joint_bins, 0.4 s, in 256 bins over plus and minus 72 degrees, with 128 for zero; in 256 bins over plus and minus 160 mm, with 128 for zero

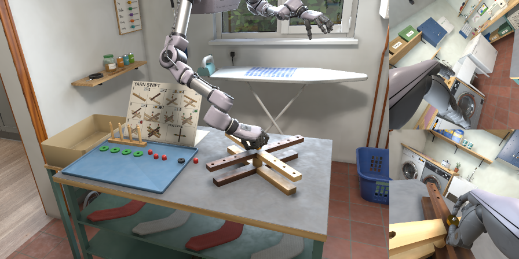R joints -6 30 73 93 -37 -68, 418 -375 100, 22 28 -93, 89 34 31, 13, tips 15 26 109, 22 62 110, 5 45 63, -12 43 56, -28 40 51. L joints -32 61 139 13 -36 27, 419 318 436, 42 2 -91, -80 47 -36, 96, tips 15 12 123, 26 -105 124, 5 -106 125, -16 -106 122, -40 -102 103. Torso joints 730. Base. Camera 886 -1393 691, -56 72 -41, 81 58 -7

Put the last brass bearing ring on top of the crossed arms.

129 128 126 129 128 126 0 128 128 128 128 128 128 128 128 128 128 128 128 128 128 128 128 128 128 128 128 128 255 128 128 128 128 128 128 128 128 128 128 128 128 128 128 128 128 128 128 128
